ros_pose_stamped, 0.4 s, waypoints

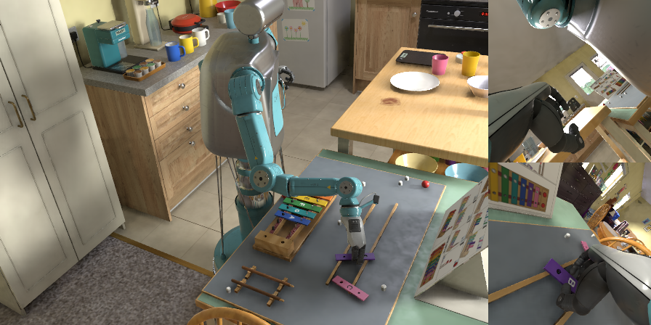R 432 -587 15, 0 0 -100, 11 -99 0, 11, tips 17 28 107, 18 65 108, 6 44 71. L 159 321 182, 59 -49 -64, -49 41 -76, 19, tips 16 -23 106, 17 -71 108, 7 -44 74. Base. Camera 368 -1693 1098, -19 82 -54, 98 17 -9
right_pose: {position: {x: 0.4323, y: -0.5872, z: 0.0150}, orientation: {x: 0.998, y: 0.055, z: 0.001, w: 0.001}}
right_gripper: {position: 0.0112}
right_thumb: {thumb_x: 0.0172, thumb_y: 0.0278, thumb_z: 0.1065}
right_index: {index_x: 0.0176, index_y: 0.0645, index_z: 0.1077}
right_middle: {middle_x: 0.0065, middle_y: 0.0436, middle_z: 0.0705}
left_pose: {position: {x: 0.1586, y: 0.3212, z: 0.1817}, orientation: {x: -0.384, y: 0.821, z: -0.382, w: 0.180}}
left_gripper: {position: 0.0193}
left_thumb: {thumb_x: 0.0164, thumb_y: -0.0230, thumb_z: 0.1062}
left_index: {index_x: 0.0169, index_y: -0.0707, index_z: 0.1076}
left_middle: {middle_x: 0.0065, middle_y: -0.0438, middle_z: 0.0740}
base: {forward: 0.0000, left: 0.0000, turn_left: 0.000}

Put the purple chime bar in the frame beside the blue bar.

right_pose: {position: {x: 0.4207, y: -0.5826, z: 0.0415}, orientation: {x: 0.993, y: 0.122, z: 0.001, w: 0.001}}
right_gripper: {position: 0.0000}
right_thumb: {thumb_x: 0.0182, thumb_y: 0.0345, thumb_z: 0.1034}
right_index: {index_x: 0.0188, index_y: 0.0563, index_z: 0.1046}
right_middle: {middle_x: 0.0065, middle_y: 0.0436, middle_z: 0.0664}
left_pose: {position: {x: 0.1588, y: 0.3212, z: 0.1817}, orientation: {x: -0.384, y: 0.821, z: -0.382, w: 0.180}}
left_gripper: {position: 0.0196}
left_thumb: {thumb_x: 0.0163, thumb_y: -0.0231, thumb_z: 0.1061}
left_index: {index_x: 0.0168, index_y: -0.0707, index_z: 0.1075}
left_middle: {middle_x: 0.0065, middle_y: -0.0437, middle_z: 0.0735}
base: {forward: 0.0000, left: -0.0001, turn_left: 0.000}
